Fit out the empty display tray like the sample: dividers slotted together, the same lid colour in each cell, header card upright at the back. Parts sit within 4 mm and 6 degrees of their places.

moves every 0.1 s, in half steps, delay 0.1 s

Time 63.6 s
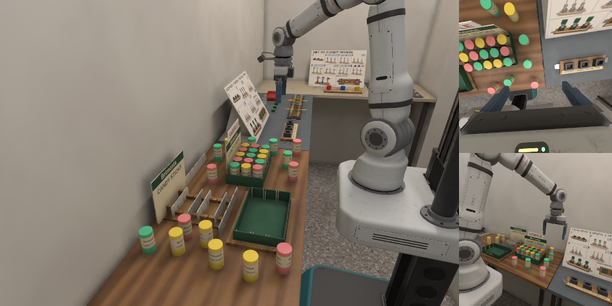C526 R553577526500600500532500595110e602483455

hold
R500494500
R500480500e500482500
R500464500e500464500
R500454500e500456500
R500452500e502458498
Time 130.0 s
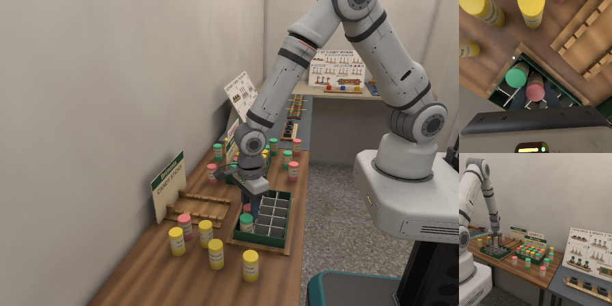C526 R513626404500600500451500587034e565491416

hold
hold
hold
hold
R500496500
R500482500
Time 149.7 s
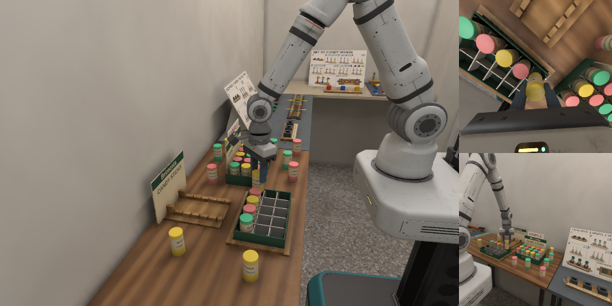C526 R522618435500600500451500587034e573484432

R500534500
R500524500
R500514500
R500508500500500500515
hold
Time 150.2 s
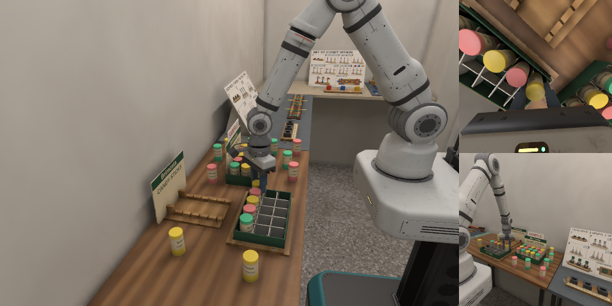C526 R522626435500600500451500587034e569487433

R500500500
hold
R500496500
R500482500
R500462498
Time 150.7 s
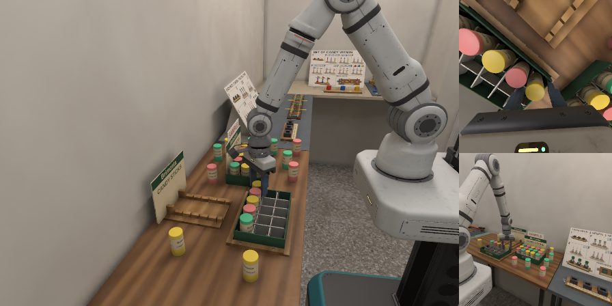C526 R522626435500600500451500587049e569487433

R500446486
R495440466
R490458437
R489484413
R487500401
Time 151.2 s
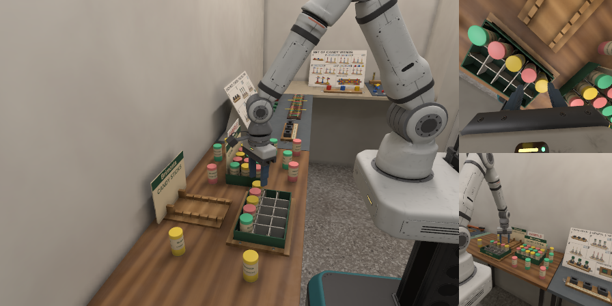C526 R521614428500600500451500587049e577481428

R485502399
R487502399
R487502399
R485504399
R485504401
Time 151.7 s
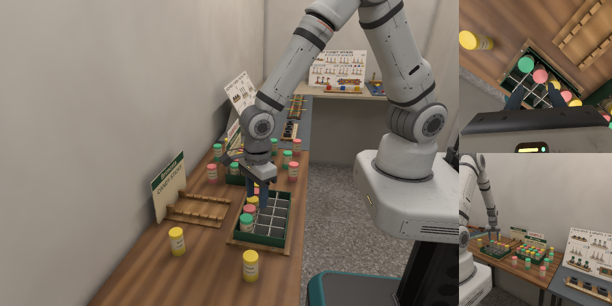C526 R517614400500600501451499587049e574484415

R487504401
R487502401
R487502405
R489502415
R490500433
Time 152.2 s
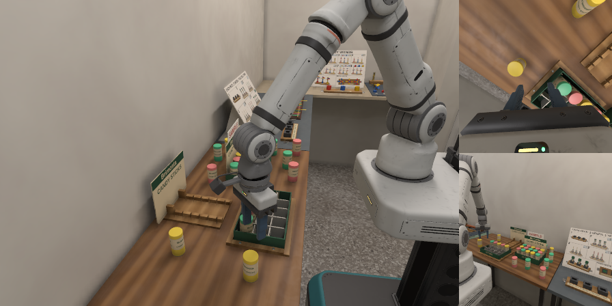C526 R513615373500600501451500587049e571490401

R493500453
R496500474
hold
hold
hold
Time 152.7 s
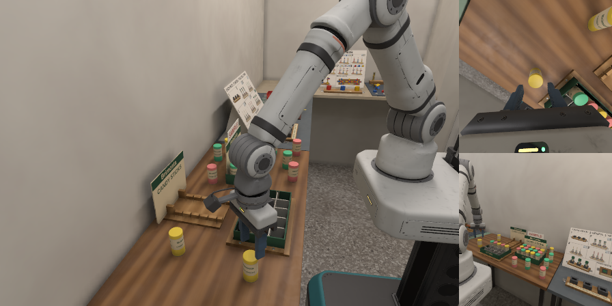C526 R511615362500600500451500587049e570493396

hold
R498530500
R498556500
R498556500
R500536500
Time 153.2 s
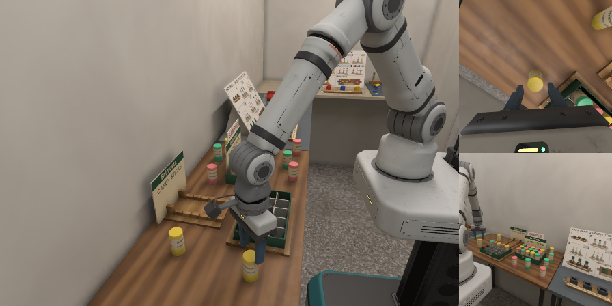C526 R511621362500600500451500587049e567496394

R502520500
R500512500
R500508500
R500502500
hold
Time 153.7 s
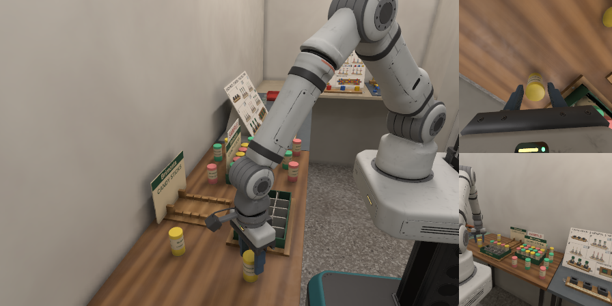C526 R511627362500600500451500587049e565500393

R500498500500500500480
hold
hold
R500500500
hold
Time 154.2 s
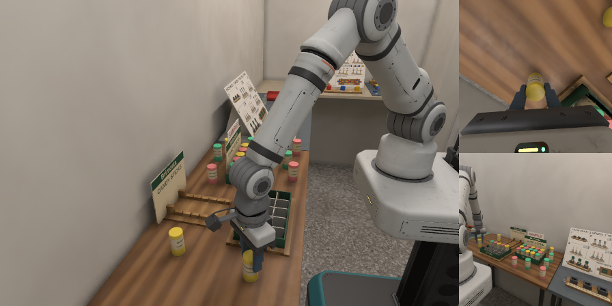C526 R511627362500600500451500587035e565500393

hold
R500498500500500500494
R500482502
R503462508
R510444525
R515434544
R520436566
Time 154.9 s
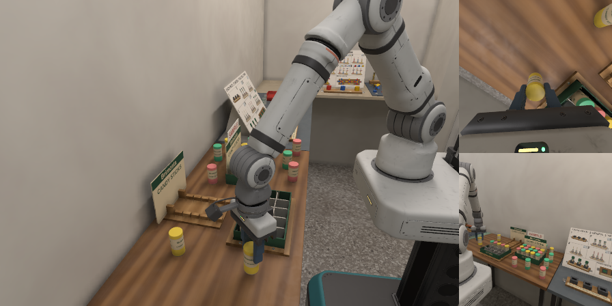C526 R512620365500600500450500587035e568495396

R526446579
R527462585
R527474581
R522484565
R515490546
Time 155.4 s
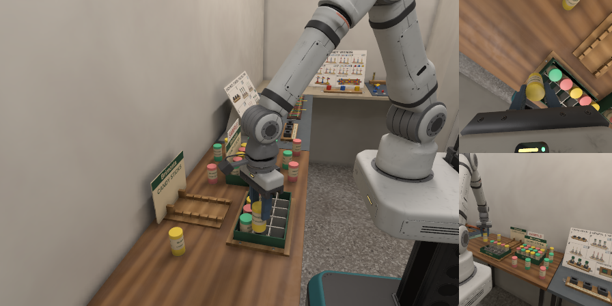C526 R518607385500600500451500587035e579483409

R508494523
hold
hold
hold
R498522500
